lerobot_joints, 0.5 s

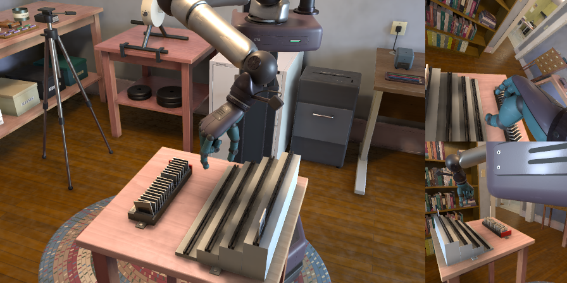R joints 51 89 73 92 54 -82 -73, 605 -146 195, -1 0 -100, 51 -86 -1, 34, tips 15 13 124, 15 80 125, 7 44 74, -10 40 66, -22 39 59. Torso joints 882. Base. Camera 1408 -150 720, -86 -1 -51, -2 100 2
{"j1.pos": 51.1, "j2.pos": 89.3, "j3.pos": 73.1, "j4.pos": 91.6, "j5.pos": 53.8, "j6.pos": -82.4, "j7.pos": -72.6, "grip.pos": 35, "thumb_x.pos": 15.1, "thumb_y.pos": 13.3, "thumb_z.pos": 124.3, "index_x.pos": 14.5, "index_y.pos": 80.0, "index_z.pos": 125.4, "middle_x.pos": 6.6, "middle_y.pos": 43.6, "middle_z.pos": 73.9, "ring_x.pos": -9.5, "ring_y.pos": 40.1, "ring_z.pos": 65.5, "little_x.pos": -21.6, "little_y.pos": 39.3, "little_z.pos": 59.4, "t1.pos": 882.0, "forward.pos": 0.0, "left.pos": 0.0, "turn_left.pos": 0.0}

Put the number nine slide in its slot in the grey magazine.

{"j1.pos": 39.9, "j2.pos": 91.0, "j3.pos": 74.6, "j4.pos": 75.4, "j5.pos": 55.3, "j6.pos": -62.9, "j7.pos": -101.5, "grip.pos": 35, "thumb_x.pos": 15.0, "thumb_y.pos": 13.5, "thumb_z.pos": 124.3, "index_x.pos": 14.6, "index_y.pos": 79.8, "index_z.pos": 125.4, "middle_x.pos": 6.6, "middle_y.pos": 43.7, "middle_z.pos": 74.0, "ring_x.pos": -9.6, "ring_y.pos": 40.4, "ring_z.pos": 65.4, "little_x.pos": -21.4, "little_y.pos": 39.3, "little_z.pos": 59.1, "t1.pos": 881.9, "forward.pos": 0.0, "left.pos": 0.0, "turn_left.pos": 0.0}
